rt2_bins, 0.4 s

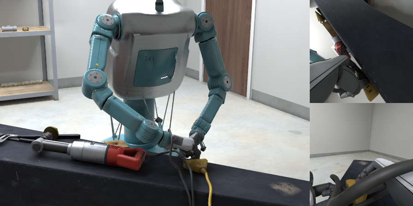R 605 -45 445, -24 62 -75, 81 55 19, 0, tips 15 40 124, 21 50 125, 4 48 124. L 570 -17 399, 94 -15 -30, 17 99 4, 5, tips 17 -39 121, 14 -73 124, 7 -45 63. Camera 1962 -900 1101, -86 43 -27, 45 89 0

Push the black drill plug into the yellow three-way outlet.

0 117 98 138 136 127 128 255 128 128 128 128 128 128 128 128 128 128 128 128 128 128 128 255 128 128 128 128 128 128 128 128 128
